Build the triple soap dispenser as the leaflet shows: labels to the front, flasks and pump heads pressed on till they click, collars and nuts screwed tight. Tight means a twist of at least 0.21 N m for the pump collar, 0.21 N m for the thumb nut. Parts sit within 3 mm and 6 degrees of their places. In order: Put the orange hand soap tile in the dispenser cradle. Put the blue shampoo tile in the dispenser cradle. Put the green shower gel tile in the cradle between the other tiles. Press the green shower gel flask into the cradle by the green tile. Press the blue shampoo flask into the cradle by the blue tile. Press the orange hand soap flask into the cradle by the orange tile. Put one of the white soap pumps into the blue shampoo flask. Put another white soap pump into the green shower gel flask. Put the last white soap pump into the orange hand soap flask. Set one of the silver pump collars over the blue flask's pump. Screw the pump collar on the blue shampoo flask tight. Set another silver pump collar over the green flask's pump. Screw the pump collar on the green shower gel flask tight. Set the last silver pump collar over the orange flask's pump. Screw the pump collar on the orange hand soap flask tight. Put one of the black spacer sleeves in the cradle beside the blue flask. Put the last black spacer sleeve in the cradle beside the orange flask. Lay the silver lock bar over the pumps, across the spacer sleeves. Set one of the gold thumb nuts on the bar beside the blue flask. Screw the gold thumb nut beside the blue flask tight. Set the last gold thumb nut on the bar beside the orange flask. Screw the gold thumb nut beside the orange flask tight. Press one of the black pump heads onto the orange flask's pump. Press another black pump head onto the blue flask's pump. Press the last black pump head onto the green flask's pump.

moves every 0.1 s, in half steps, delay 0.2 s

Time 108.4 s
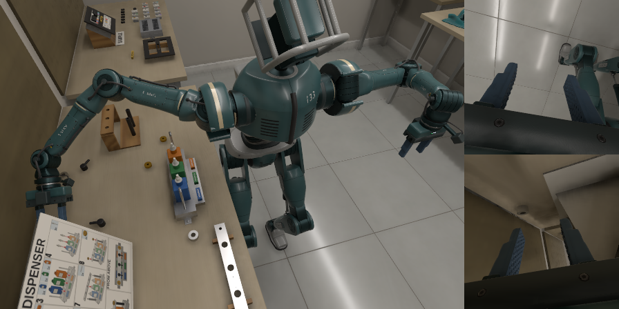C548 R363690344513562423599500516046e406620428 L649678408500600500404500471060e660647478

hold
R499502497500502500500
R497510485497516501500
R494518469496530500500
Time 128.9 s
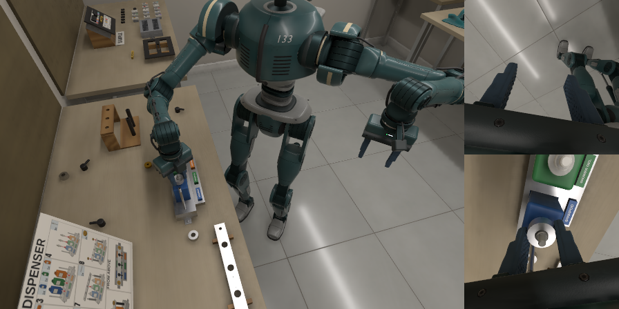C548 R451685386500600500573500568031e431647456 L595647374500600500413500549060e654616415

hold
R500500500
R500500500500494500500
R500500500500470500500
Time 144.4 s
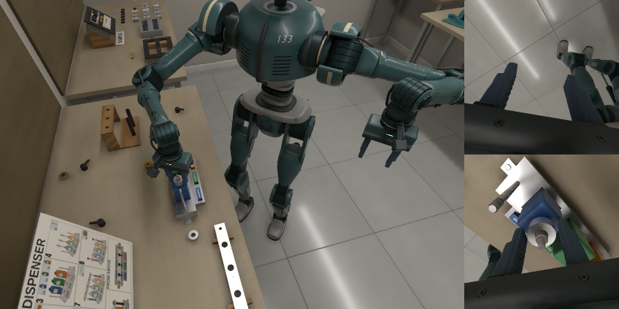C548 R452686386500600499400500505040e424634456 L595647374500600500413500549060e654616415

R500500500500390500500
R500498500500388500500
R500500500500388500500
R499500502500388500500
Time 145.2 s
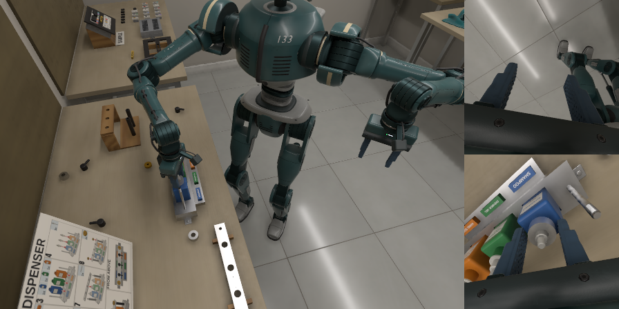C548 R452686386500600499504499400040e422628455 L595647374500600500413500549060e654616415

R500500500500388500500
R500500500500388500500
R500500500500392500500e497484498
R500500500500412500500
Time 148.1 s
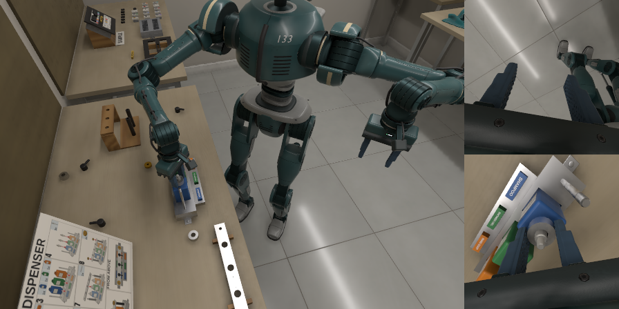C548 R451686386501600499443500418032e423631456 L595647374500600500413500549060e654616415

R501500498500600500493
R501500498500600500500
R501500498500600500500
R501500498500600500500
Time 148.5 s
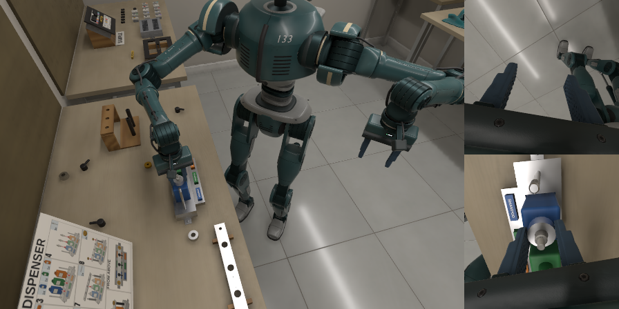C548 R451686386501600499402500478032e424634456 L595647374500600500413500549060e654616415

R501500498500600500500
R501500498500600500500e504510500
R501500498500602500500
R501500498500600500500
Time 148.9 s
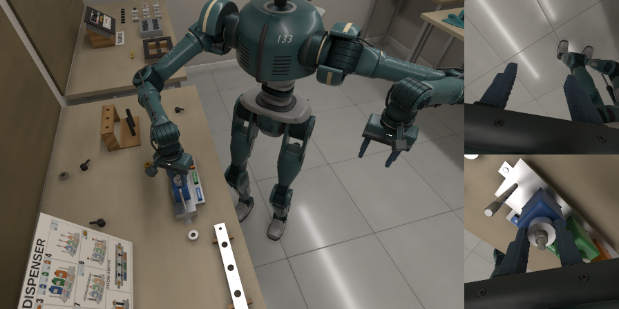C548 R451686386501600500413501550032e425637456 L595647374500600500413500549060e654616415

R501500498500600500500
R501500498500596500500
R500500500502588501500
R501500498500580500500e507510499
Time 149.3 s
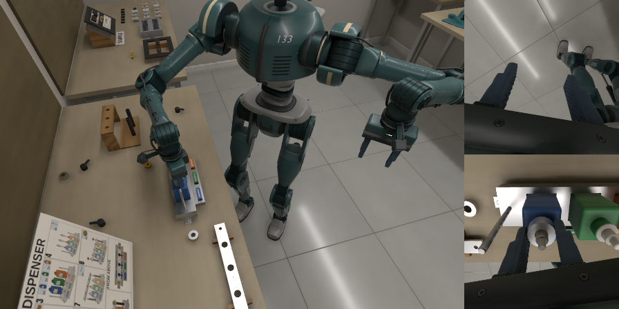C548 R451686386501600499470501595032e427641456 L595647374500600500413500549060e654616415

R501502498500572500500
R500502500500562500500
R500502500500550500500
R500502500500528500500
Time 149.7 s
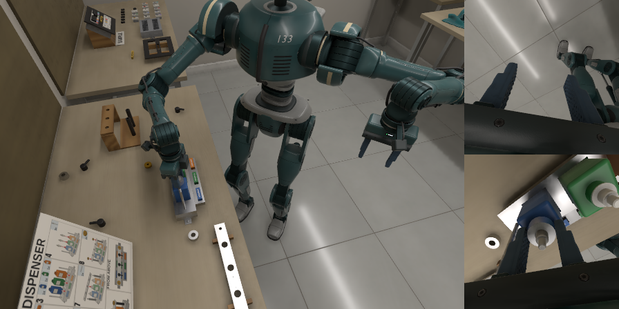C548 R452686386501600499524500597033e428643456 L595647374500600500413500549060e654616415

R500500500500510500500
hold
hold
R500500500500516500500
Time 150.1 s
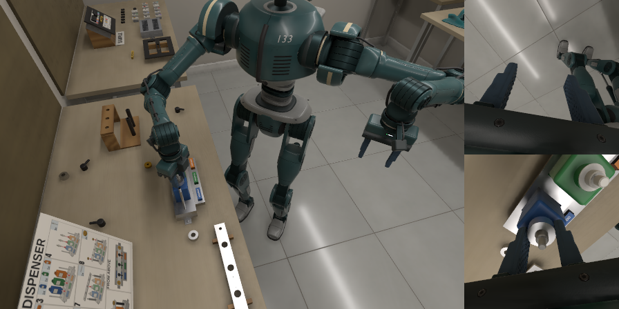C548 R451687386501600499540500591031e429644457 L595647374500600500413500549060e654616415

R500502500502530501500
R500502500502534501500
R500502500500532500500
R500502500500528500500
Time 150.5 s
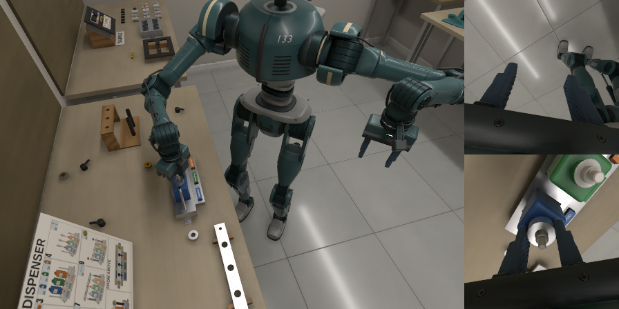C548 R452687386500600500551500586031e430645456 L595647374500600500413500549060e654616415

R500502500500522500500
R500502500500514500500
hold
hold
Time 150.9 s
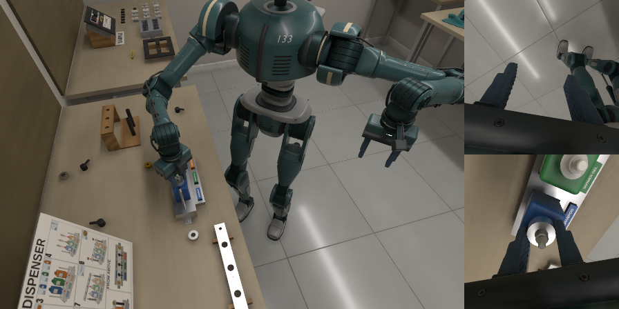C548 R451687386501600499565500576032e430646457 L595647374500600500413500549060e654616415

R500500500500502500510
R500500500500502500504
R500502500
R500514500
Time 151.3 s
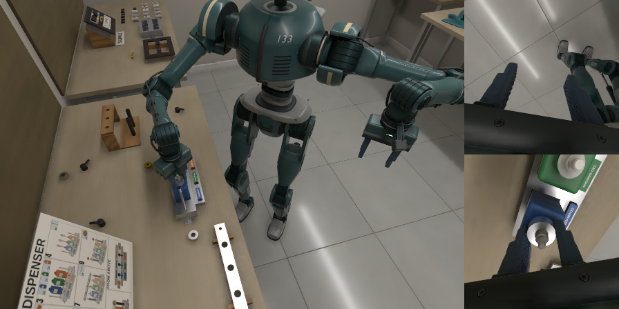C548 R451687386500600499566500575040e430646457 L595647374500600500413500549060e654616415

R500526500e501504503
R500530500e501504503
R500530500
R500532500
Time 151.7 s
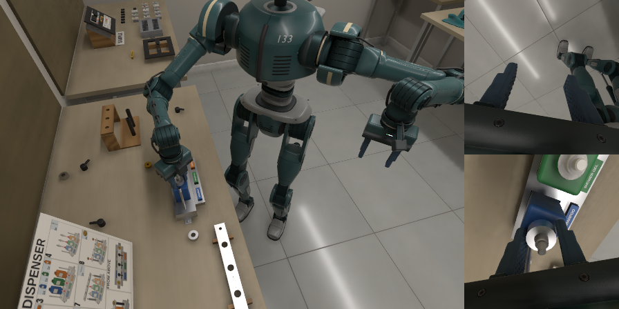C548 R452689386500600499567500575036e430646457 L595647374499600500413500549060e654616415

hold
hold
hold
R500524500
R500516500
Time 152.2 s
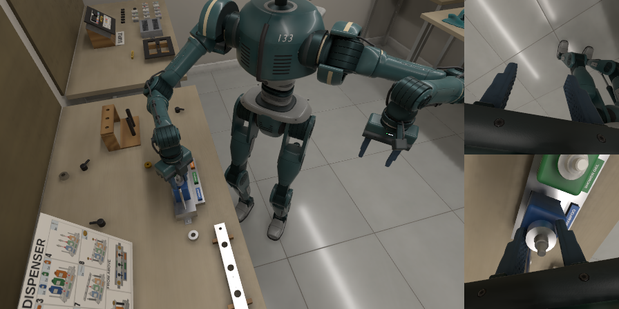C548 R452689386500600499567501575036e430646457 L596647375499600500413500549060e654616415

R500506500
R500500500501500498504
R500498500
hold
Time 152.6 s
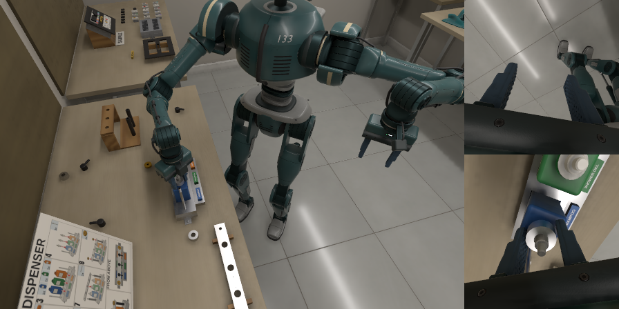C548 R452689386501600500567500575038e430646457 L595647374500600500413500549060e654616415

R500498500
hold
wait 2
R500484500
R500466500
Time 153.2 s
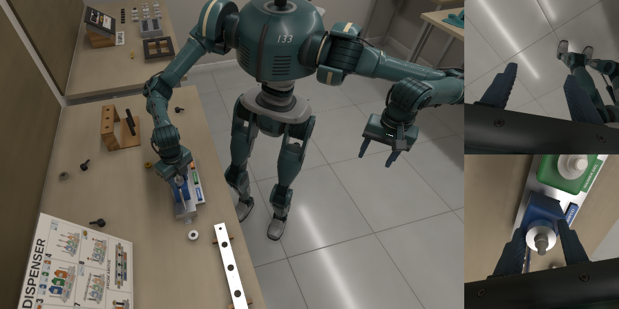C548 R452689386501600500567500575040e430646457 L595647374500600500413500549060e654616415

R500446500
R500434500
R498424499e487460483
R500424500500500500514e479446484
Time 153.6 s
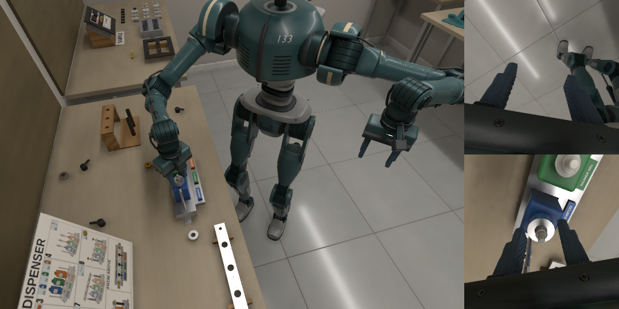C548 R452680386501600499567500575040e429643455 L595647374500600500413500549060e654616415

R500438500e479444488
R500456500e485456494
R499480502e492476498
hold
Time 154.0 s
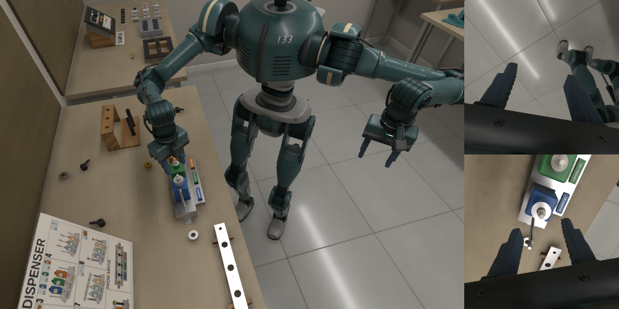C548 R452666386501600499567500575054e425632453 L595647374500600500413500549060e654616415

hold
hold
B504502500
B516506500
R499500497 B530512501
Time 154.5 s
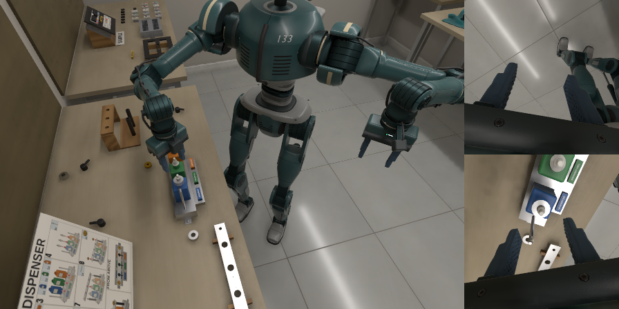C548 R452664386501600499567500575054e425631452 L595647374500600500413500549060e654616414

R498504492502500501500 B542516501
B546518501
B543517501
B532513501
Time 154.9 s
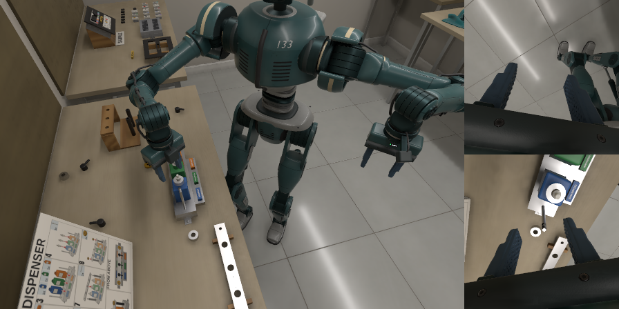C548 R449664371501600500566500575054e422631435 L593647360500600500413500549060e652616398

B517506500
hold
hold
hold
